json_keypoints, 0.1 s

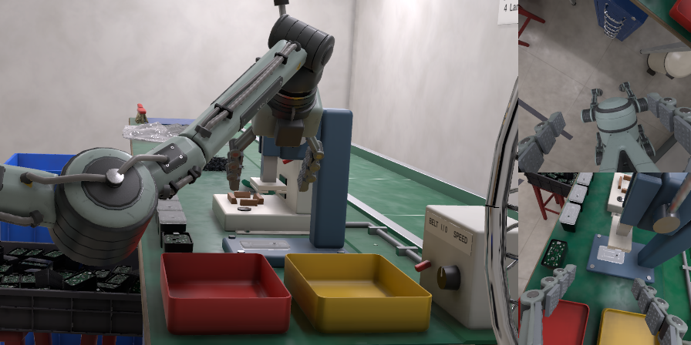R 764 -325 143, 46 45 -77, 70 -71 0, 86. L 481 5 276, 0 0 -100, 0 -100 0, 116. Camera -123 -921 309, 81 56 -15, 57 -82 5
{"right": {"points": [709.1, -379.4, 235.3, 726.7, -287.9, 143.1, 801.3, -363.1, 143.5]}, "left": {"points": [481.1, 5.4, 396.1, 481.2, -62.8, 276.1, 481.2, 73.2, 276.0]}}

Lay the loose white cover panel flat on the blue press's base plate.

{"right": {"points": [708.5, -380.9, 237.4, 725.2, -288.9, 145.4, 800.1, -363.7, 145.1]}, "left": {"points": [481.3, 5.2, 396.1, 481.4, -62.9, 276.1, 481.3, 73.1, 276.0]}}
